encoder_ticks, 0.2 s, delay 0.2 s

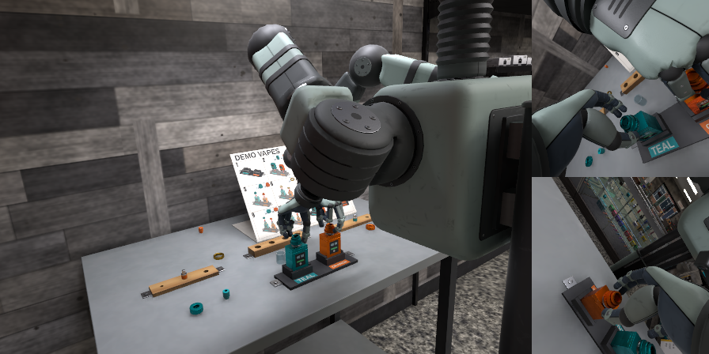R joints 121 -20 9 82 -26 -71 -149, 406 -48 105, 0 1 -100, -98 -20 0, 36, tips 13 15 105, 20 64 106, 5 64 105, -8 34 56. L joints 125 -9 49 129 64 19 54, 402 61 107, 0 0 -100, -97 -25 0, 36, tips 13 -15 104, 20 -63 105, 5 -64 105, -8 -34 55. Torso joints 806. Base. Camera -240 497 451, 85 -48 -24, -50 -86 -7
3425,1825,2147,2985,1753,1235,348,36,13,15,105,20,64,106,5,64,105,-8,34,56,3469,1951,2606,3512,2775,2269,2666,36,13,-15,104,20,-63,105,5,-64,105,-8,-34,55,806,0,0,2048

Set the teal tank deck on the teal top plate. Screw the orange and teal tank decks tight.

3428,1825,2147,2990,1753,1239,349,36,13,15,105,20,64,106,5,64,105,-8,34,55,3470,1951,2606,3514,2775,2270,2668,37,13,-15,104,20,-64,105,5,-64,105,-8,-34,55,806,0,0,2048
